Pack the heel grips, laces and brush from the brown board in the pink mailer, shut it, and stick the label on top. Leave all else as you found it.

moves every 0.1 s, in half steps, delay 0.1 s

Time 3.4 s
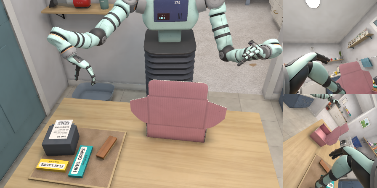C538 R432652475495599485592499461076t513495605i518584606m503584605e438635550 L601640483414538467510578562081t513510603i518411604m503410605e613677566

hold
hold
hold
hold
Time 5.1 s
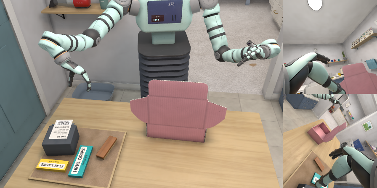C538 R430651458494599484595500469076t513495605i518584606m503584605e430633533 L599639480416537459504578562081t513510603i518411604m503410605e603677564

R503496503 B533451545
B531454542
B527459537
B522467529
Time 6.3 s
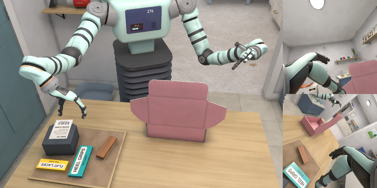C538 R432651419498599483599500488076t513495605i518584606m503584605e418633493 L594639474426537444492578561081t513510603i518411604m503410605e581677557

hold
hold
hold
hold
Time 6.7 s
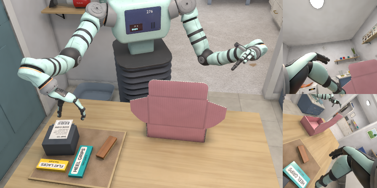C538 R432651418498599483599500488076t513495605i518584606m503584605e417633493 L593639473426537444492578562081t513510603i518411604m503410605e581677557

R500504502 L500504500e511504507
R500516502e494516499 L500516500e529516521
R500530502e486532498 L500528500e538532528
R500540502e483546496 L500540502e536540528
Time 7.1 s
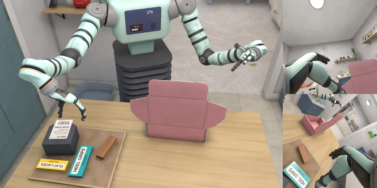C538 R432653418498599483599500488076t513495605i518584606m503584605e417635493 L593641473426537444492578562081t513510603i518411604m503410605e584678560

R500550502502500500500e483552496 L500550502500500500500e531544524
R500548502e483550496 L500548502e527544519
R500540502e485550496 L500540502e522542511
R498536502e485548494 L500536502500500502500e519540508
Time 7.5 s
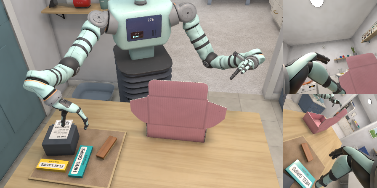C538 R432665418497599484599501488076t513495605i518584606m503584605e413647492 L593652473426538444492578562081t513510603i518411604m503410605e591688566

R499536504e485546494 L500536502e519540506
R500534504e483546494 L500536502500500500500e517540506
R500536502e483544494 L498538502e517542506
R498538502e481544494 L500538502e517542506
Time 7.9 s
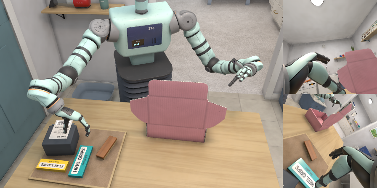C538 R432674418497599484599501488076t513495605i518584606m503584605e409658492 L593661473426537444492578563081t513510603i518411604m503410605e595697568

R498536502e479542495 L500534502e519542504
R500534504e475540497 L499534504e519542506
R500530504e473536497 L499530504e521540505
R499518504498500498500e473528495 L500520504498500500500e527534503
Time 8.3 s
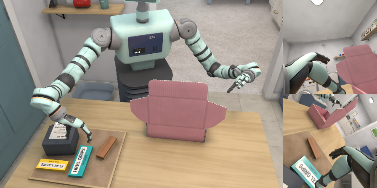C538 R432683418497599484599501488076t513495605i518584606m503584605e403667491 L593670473426538444492578563081t513510603i518411604m503410605e599707570

R499504504e479510497 L499506506e521518503
R499494504e490496499 L499496506e510504501
L499494504498500500500e500496498
R501500506
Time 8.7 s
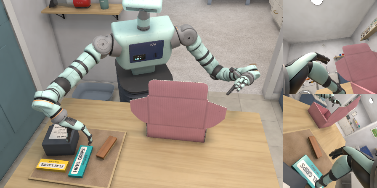C538 R432685418498599483599500488076t513495605i518584606m503584605e398670491 L593673473426537444492578562081t513510603i518411604m503410605e604711571

hold
hold
R497514488508500499500
R493538475520500498500
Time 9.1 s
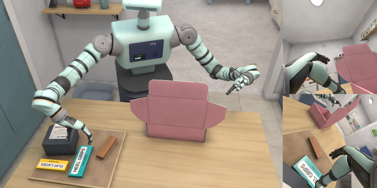C538 R432685419498599483599500488076t513495605i518584606m503584605e398670491 L593673474426537444492578562081t513510603i518411604m503410605e604711571

R495554474520500498500
R499562488510500501500
R500562498
R498562502t500499500m500499500
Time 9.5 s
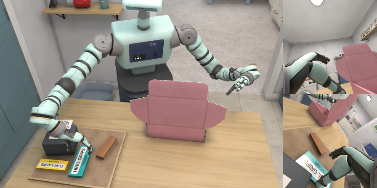C538 R431696414500600495599500488076t513495605i518584606m503584605e405670487 L593673473426537444492578562081t513510603i518411604m503410605e603711571

R499554504t500505500i500494500m500494500
R499540504t500511500i500489500m500488500 L500498502
R500522502i500489500m500488500
R500508502t500508499i500490499m500488500
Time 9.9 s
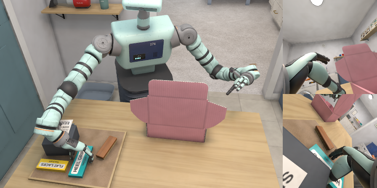C538 R431708414499600495599500488065t513500605i518578606m503578605e406675488 L593673474426537444492578562081t513510603i518411604m503410605e603711572

Rt500509499i500490500m500495500 L500498502
Rt500498500i500495500m500500499
Ri500494500m500501500
R503484512500504502500i500495500
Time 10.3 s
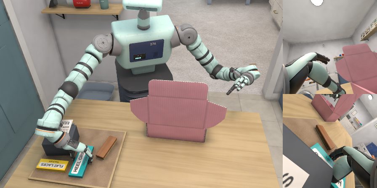C538 R431709414500600495599500488053t513506604i518572605m503571605e407676488 L593673474426537444492578562081t513510603i518411604m503410605e603711572

R511454525500508502500
R524438545500516502500t500503500i500499500m500499500
R538442566500528502500t501511500i500496500m500497500
R550454578500534500500t501518499i500492499m500495499
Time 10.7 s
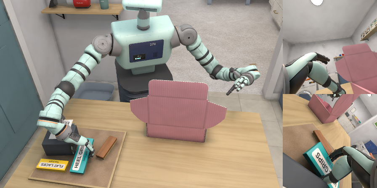C538 R434702419498600495598501481055t513502605i518569605m503571605e400676492 L593673473426537444492578562081t513510603i518411604m503410605e604711571

R554464582502534500500t501517499i499490499m500495499
R554470582502534500500t501517499i499488499m500493499
R556474580502536500500i499487498e471494526
R560474579502536500500e482488514
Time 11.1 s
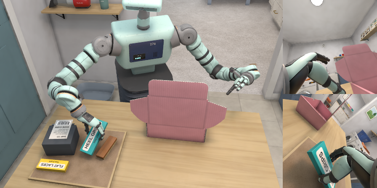C538 R445693436495600495590503456051t513506605i518569605m503570605e388677502 L593673474426537444492578562081t513510603i518411604m503410605e604711571

R562474579502534500500e488476501
R564474577502534500500e497468488
R567474572500536498500e511466474
R573474566500536498500e529462458
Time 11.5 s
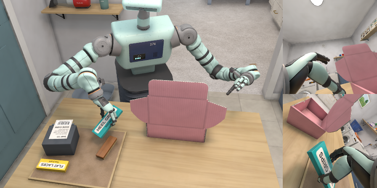C538 R458689453492600497575504434050t513505605i517568605m503569605e385672503 L593673474426537444492578562081t513510603i518411604m503410605e604711571

R576474561500534500500e547458442
R581476552500534500500t500518498i500489499e570456429
R588478544500536498500e591454422
R592480531500536498500e608450426
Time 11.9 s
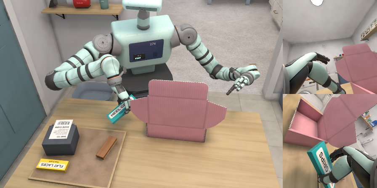C538 R475684466492600498554503416050t513505605i517568605m503569605e395662491 L593673474426537444492578562081t513510603i518411604m503410605e603711571

R595484516500534498500
R597490504498534498500
R596496496498536496500
R595500486500536496500e614470478
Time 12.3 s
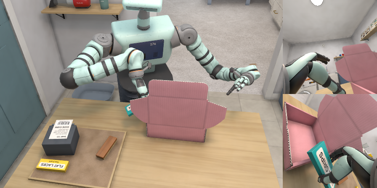C538 R496682470491600500530502405050t513506604i518568605m503569605e420650477 L593673474426537444492578562081t513510603i518411604m503410605e604711571

R592506479500536496500e614484490
R591510473498536496500e609492499
R589512469497534494500
R581514470499530494500
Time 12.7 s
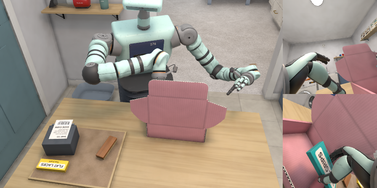C538 R517683465492600501502501400050t512506604i518568605m503569605e446643475 L593673474426537444492578562081t513510603i518411604m503410605e604711572

R571512473500526496500
R548508482498516496500
R519502494
R500500500500502496500
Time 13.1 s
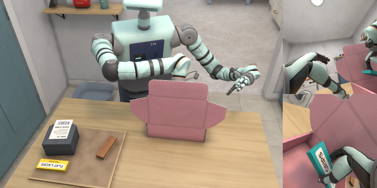C538 R533686459493600501484500401050t512506604i518568605m503569605e464643478 L594673474426537444492578562081t513510603i518411604m503410605e604711572

hold
hold
R498522502
R498562502e502558500
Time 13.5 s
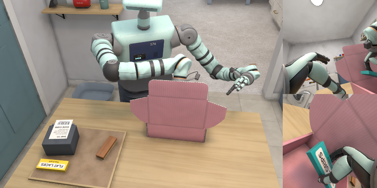C538 R533687459495600501483500402050t512506604i518568605m503569605e465643478 L593673474426537444492578562081t513510603i518411604m503410605e604711572

R498582500
R496584500t501517499
R496568502t501508500i500495500m500497500
R497548504t500499500i500501500m500501500
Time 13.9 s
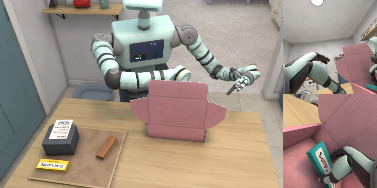C538 R533703458495600501483500402050t512506604i518568605m503569605e465656478 L593673474426537444492578562081t513510603i518411604m503410605e604711572

R497526504
R496508502t500499500i500502500m500502500
Rt500499500i500502500m500502500
Rt500497500i500503500m500503500
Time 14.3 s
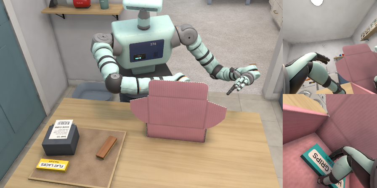C538 R533710459495600501483500401054t512503604i518570605m503570605e464660479 L593673474426537444492578562081t513510603i518411604m503410605e604711572

Rt500495500i500509500m500507500
Rt500496500i500510500m500506500
Rt501500500i500510499
R489478505t500502500i500506499
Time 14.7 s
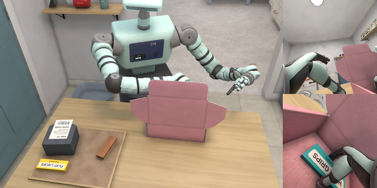C538 R533710459495600500483500401066t512499604i518578606m503577605e464660479 L593673474426537444492578562081t513510603i518411604m503410605e603711571

R475446513
R459424523i500498500
R441420531
R430424533502498500500i500497501
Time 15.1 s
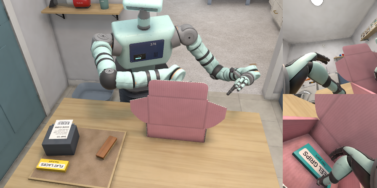C538 R527699462495600500483499401066t512501604i518580605m503578605e460653477 L593673474426537444492578562081t513510603i518411604m503410605e603711571

R421430532e431418494
R413438529502500500500e424424501
R408446525e416444506
R403452518e409464511
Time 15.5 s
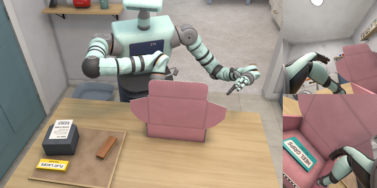C538 R509685468497600500484500401065t512501604i518578606m503578605e444636475 L593673474426537444492578562081t513510603i518411604m503410605e604711571

R398460509500500502500
R395470499500500500500
R394480489502500500500
R396488477e390524538
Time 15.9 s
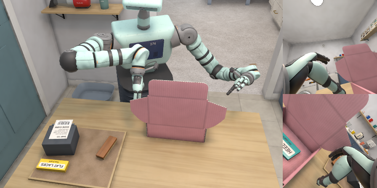C538 R487678469498600500484500401065t512501604i518578606m503578605e422630479 L593673474426537444492578562081t513510603i518411604m503410605e603711572

R399494466500498500500e395538545
R402500456e405542550
R407504449e416538553
R411508445500500500500
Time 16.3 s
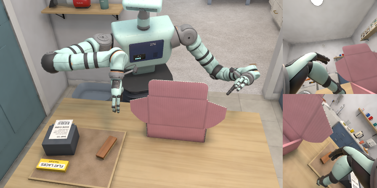C538 R466678461498600501486500401065t512501604i518578606m503578605e398637489 L593673474426537444492578562081t513510603i518411604m503410605e604711571

R414510440
R418510438
R419508433498500498500
R421508431
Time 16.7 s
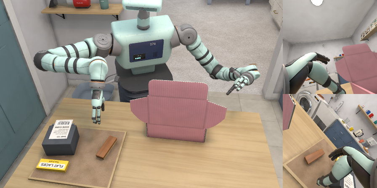C538 R447680447499600501486501401065t512501604i518578606m503578605e384641501 L593673474426537444492578562081t513510603i518411604m503410605e604711571

R423508431498498500500
R423506431
R423506431498500498500
R425504431
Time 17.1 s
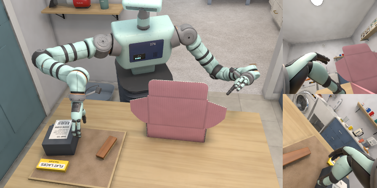C538 R430683431499600501487501401065t512501604i518578606m503578605e380642506 L593673474426537444492578562081t513510603i518411604m503410605e604711571

R425502433
R423504435
R421508435
R433520448
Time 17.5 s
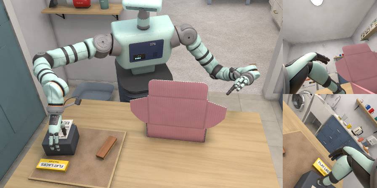C538 R412684416500600501487501401065t512501604i518578606m503578605e380645505 L593673474426537444492578562081t513510603i518411604m503410605e604711571

R449536464
R471532479
R491514493
hold
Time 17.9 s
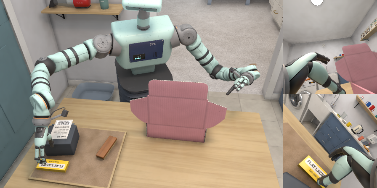C538 R402691408500600501487501401065t512501604i518578606m503578605e382650502 L593673474426537444492578562081t513510603i518411604m503410605e604711571

hold
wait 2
R502496502
R504496501
hold
